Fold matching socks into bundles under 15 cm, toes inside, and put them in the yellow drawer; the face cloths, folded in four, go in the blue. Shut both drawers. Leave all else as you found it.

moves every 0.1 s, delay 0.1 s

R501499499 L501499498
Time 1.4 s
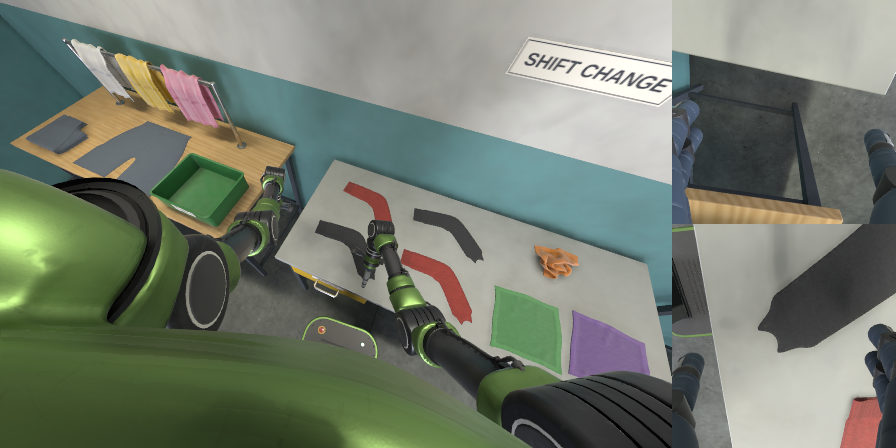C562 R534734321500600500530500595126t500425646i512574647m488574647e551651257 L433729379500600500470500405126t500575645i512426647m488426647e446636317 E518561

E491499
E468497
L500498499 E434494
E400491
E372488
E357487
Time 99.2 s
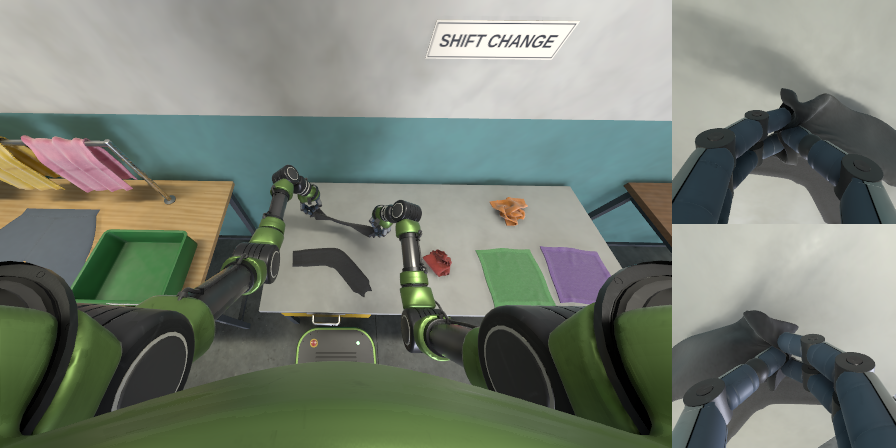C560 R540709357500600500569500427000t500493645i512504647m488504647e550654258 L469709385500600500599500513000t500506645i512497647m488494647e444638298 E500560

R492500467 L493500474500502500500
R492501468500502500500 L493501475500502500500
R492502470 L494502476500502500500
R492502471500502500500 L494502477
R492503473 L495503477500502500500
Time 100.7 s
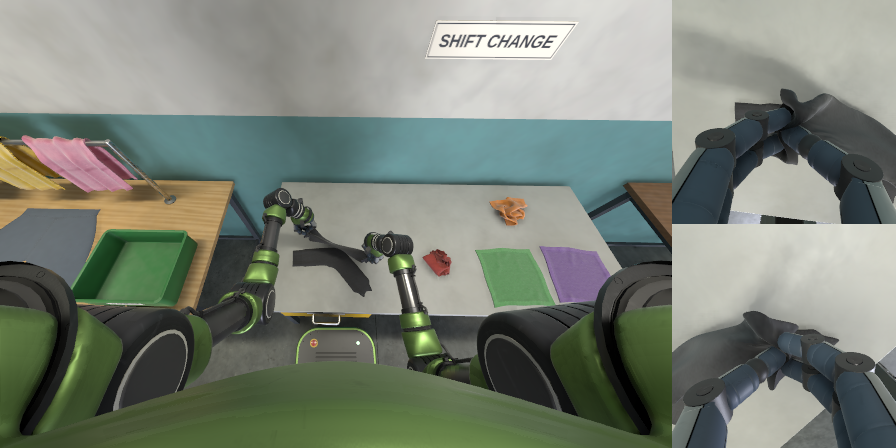C560 R534716332500600500565500424000t500493645i512504647m488504647e555657233 L467716363500600500600500507000t500506645i512497647m488494647e445652276 E500560

R492523489 L498523487
R491521487 L497521485
R491518484 L495518482
R490516480 L493516479
R490515479 L491515478
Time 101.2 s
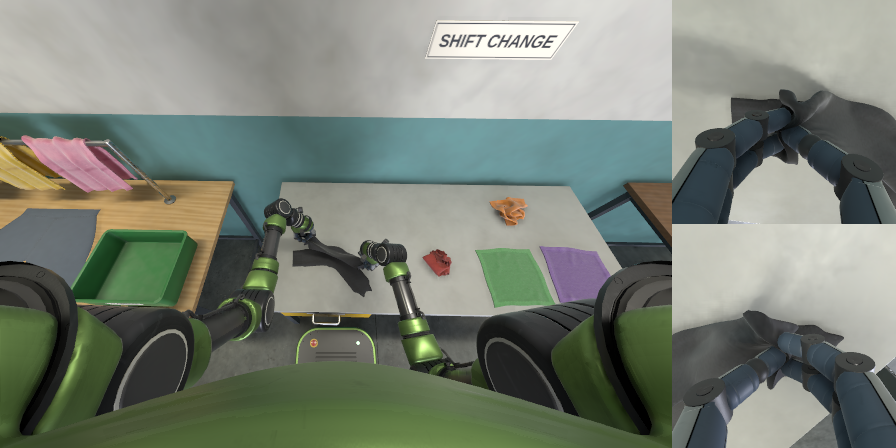C560 R527723327500600500564500423000t500493645i512504647m488504647e552655229 L462723357500600500600500506000t500506645i512497647m488494647e440652271 E500560

R491515478 L491515478
R492516479 L491516480
R493517481 L492517481
R494520482 L492519484
R495521484 L492521485
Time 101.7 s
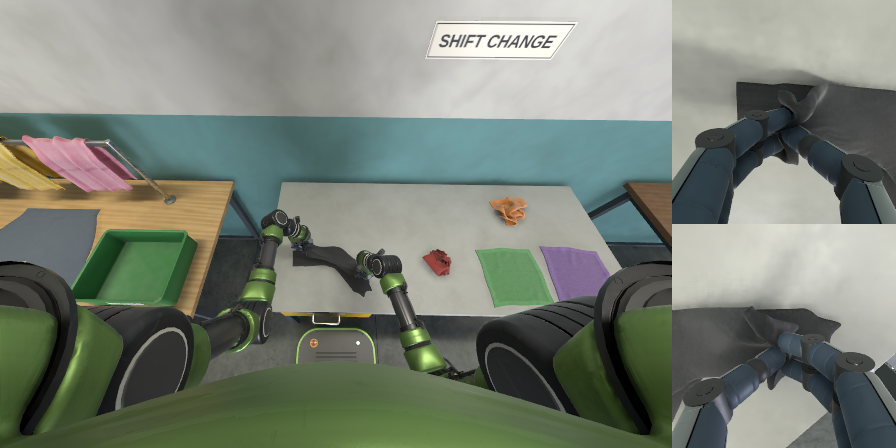C560 R528730321500600500565500424000t500493645i512504647m488504647e558656226 L462730350500600500600500507000t500506645i512497647m488494647e444655265 E500560

R496522486 L492522487
R497523487 L493522489
R499522489 L494522491
R499522491 L494522493
R500519493 L495519495
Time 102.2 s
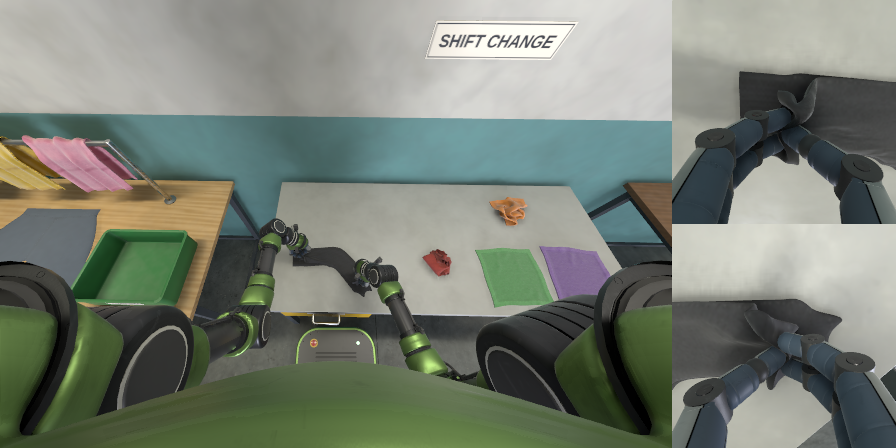C560 R526739316500600500565500424000t500493645i512504647m488504647e559655224 L459739346500600500600500507000t500506645i512497647m488494647e443655263 E500560

R500516495 L496516496
R500510496 L498510498
hold
hold
R500500499 L500500499
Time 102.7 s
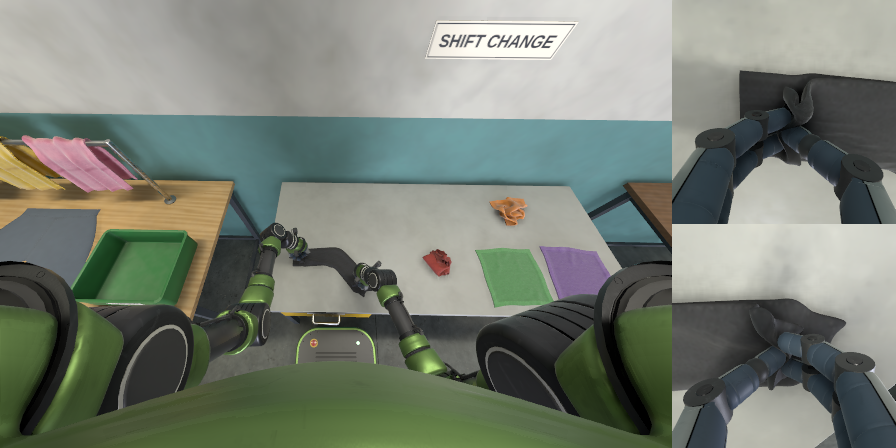C560 R526744314500600500565500424000t500493645i512504647m488504647e559655224 L458744345500600500600500507000t500506645i512497647m488494647e443655264 E500560

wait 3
R501500498t500529481i500478487m500476486 L498499499t500472481i500523486m500523486
R502500497t500511492i500495495m500494494 L497499499t500490492i500505494m500507494
R503500495t500489499i500515499m500514499 L495499499t500512499i500485499m500487499
R504499495t500480500i500522500m500522499 L495500499t500521501i500478500m500480500
R504499495t500477502i500524501m500524501 L495500499t500524502i500476501m500478501
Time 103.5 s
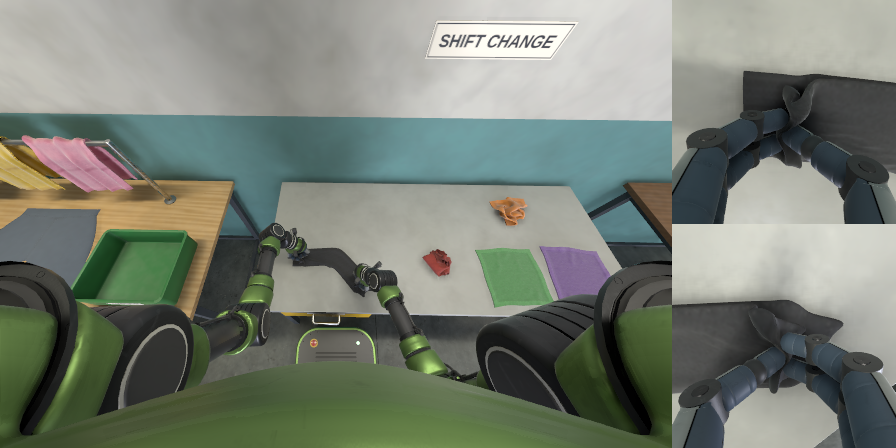C560 R527744313500600500565500424002t500490643i512509645m488508645e559655223 L457744345500600500600500507001t500509643i512492645m488490645e443655264 E500560

R504499495t500486502i500514501m500515501 L495500499t500515502i500485501m500486501
R504500495t500495501i500505501m500506501 L494499499t500505500i500494500m500495500
R504500495m500501500 L494499499
R504500495t500501500i500499500m500499500 L494499498t500499500i500501500m500501500
R504500495 L495499498
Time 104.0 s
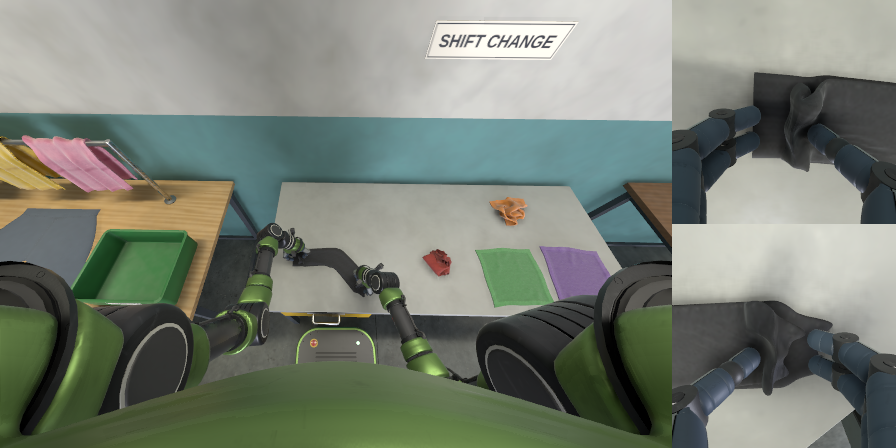C560 R528744312500600500565500424038t500472646i512527647m488527647e559655222 L455744345500600500600500507037t500528645i512473646m488473646e442655264 E500560

R503500495 L495499498
R503499495 L495499499
R503499495 L494500499
R503499495 L494499499
R503498496 L496498499
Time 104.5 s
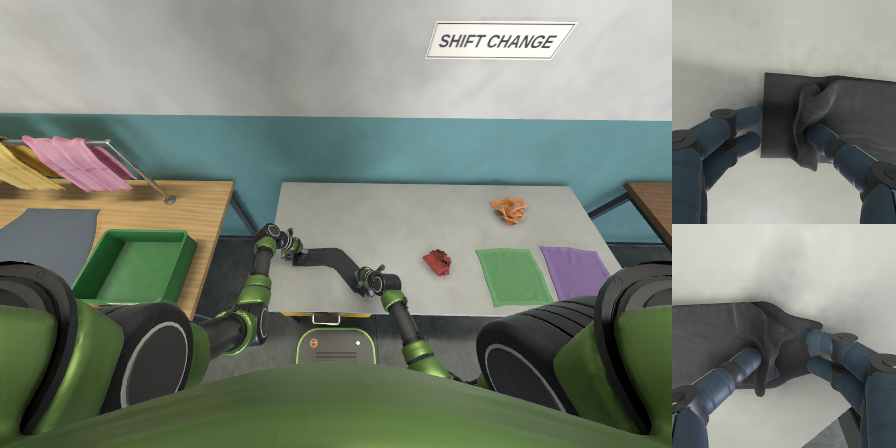C560 R530744310500600500565500424037t500472646i512526646m488526647e560654220 L453744345500600500600500507036t500527645i512474646m488474646e442655264 E500560

R502496498 L498495499
R501493499 L499493499
R500490499 L500490499
R500488499 L500488499
R500486499 L500486499
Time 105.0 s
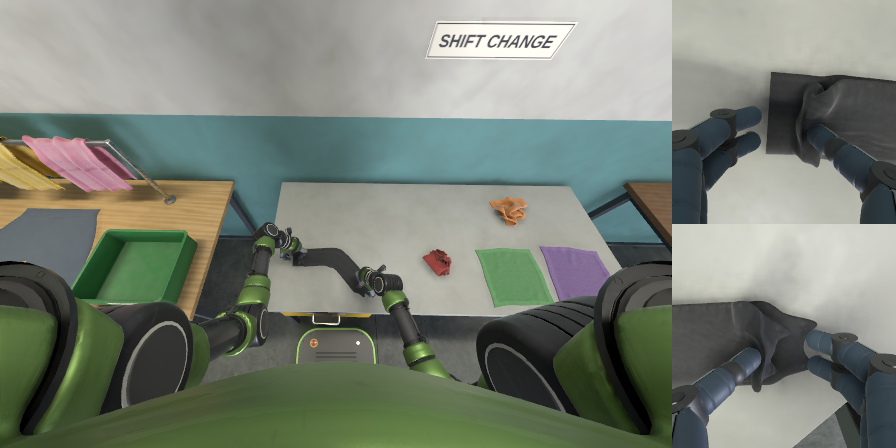C560 R530742310500600500565500424037t500473646i512526646m488526647e560654218 L452742345500600500600500507036t500527645i512474646m488474646e442655263 E500560

R500486499 L500486499
R500487499 L500487499
R500489499 L500489499
R500491499 L500490499
R500493499
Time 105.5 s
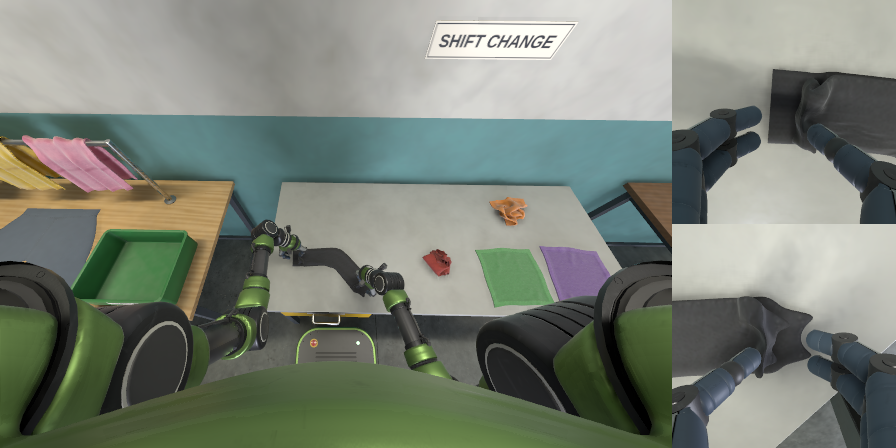C560 R530737310500600500565500424037t500473646i512526646m488526647e560653217 L452737345500600500600500507036t500527645i512474646m488474646e442656261 E500560

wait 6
R501499499
hold
hold
hold
R499502501500501500500
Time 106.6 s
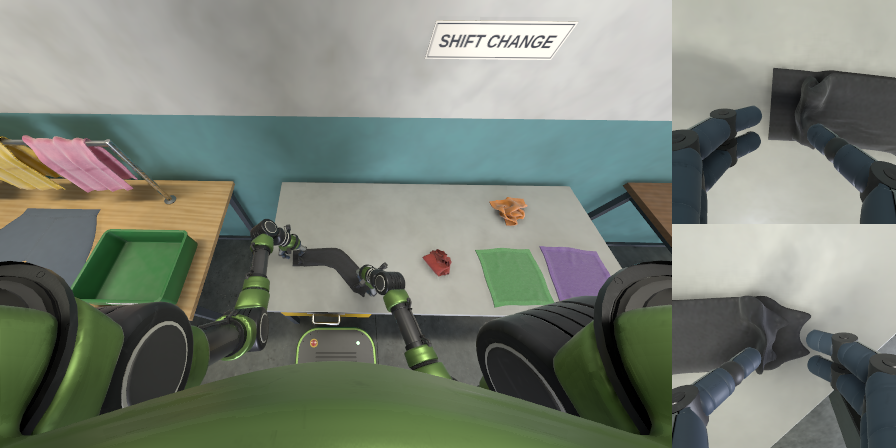C560 R530736310500600500565500424037t500473646i512526646m488526647e560653216 L452736345500600500600500507036t500527645i512474646m488474646e442656261 E500560

R497505503500502500500
R496509506500503500500
R495511507501504500500
R496513505
R497514503500503500500
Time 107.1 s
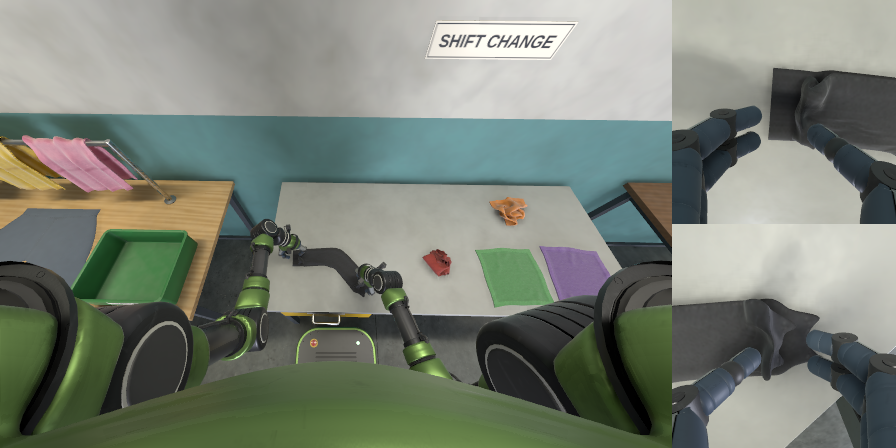C560 R529739312500600500562500421037t500473646i512526646m488526647e560654219 L452736345500600500600500507036t500527645i512474646m488474646e442656261 E500560

R499515501500502500500
R500514500
R500513499
R500511499
hold
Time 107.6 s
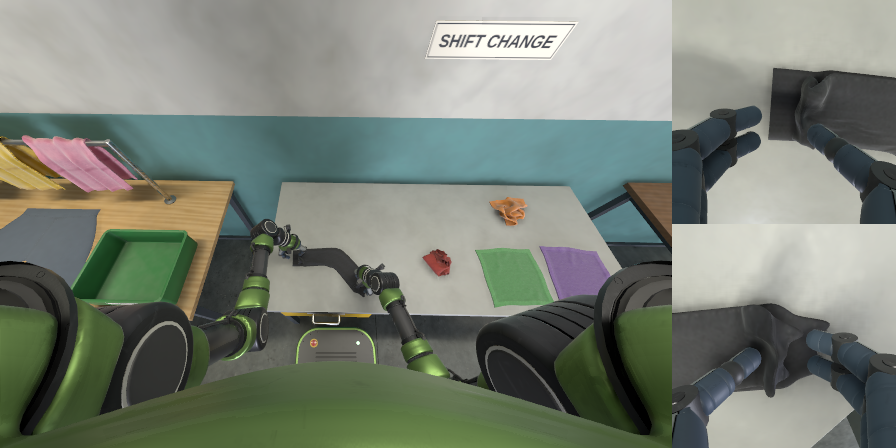C560 R529744312500600500561500420037t500473646i512526646m488526647e560655221 L452736345500600500600500507036t500527645i512474646m488474646e442656261 E500560

hold
hold
R500500499
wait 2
R499501500t500505500i500495500m500495500
R499501501
R498502502t500505500m500495500
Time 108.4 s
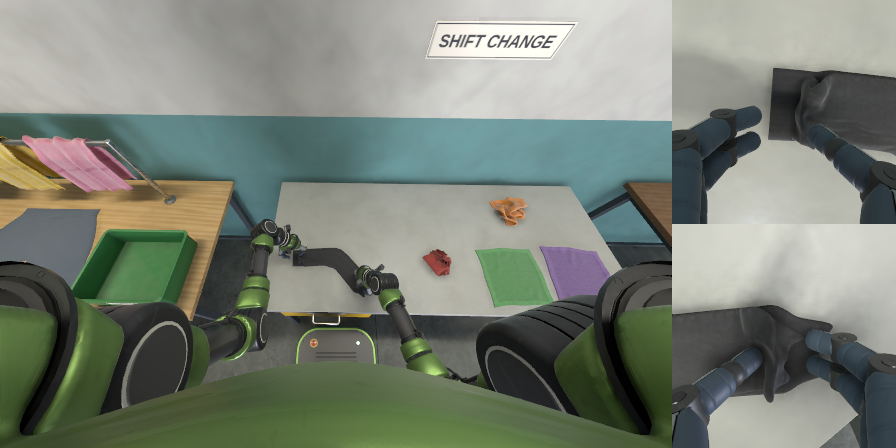C560 R528746312500600500561500420033t500475646i512524646m488524647e560655222 L452736345500600500600500507036t500527645i512474646m488474646e442656261 E500560

R498502502t500505500i500495500m500495500
R498502502t500505500i500495500m500495500
R498502502t500505500i500495500m500495500
R498502501t500505500i500495500m500495500
R498502501t500505500i500495500m500495500
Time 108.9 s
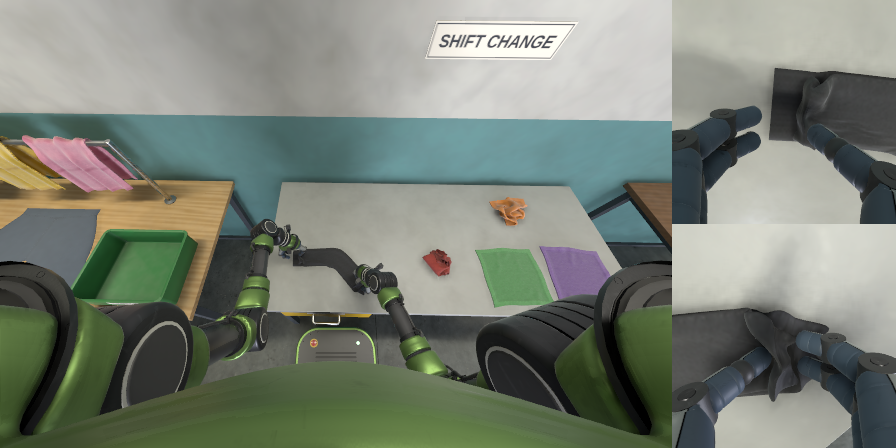C560 R527746314500600500561500420017t500482645i512517647m488517647e559655224 L452736345500600500600500507036t500527645i512474646m488474646e442656261 E500560

R498502501t500504500i500495500m500495500
R498502501t500504500i500495500m500495500
R498502501t500504500i500495500m500495500
R498502501t500504501i500495500m500494500
R498502501t500504501i500495500m500494500
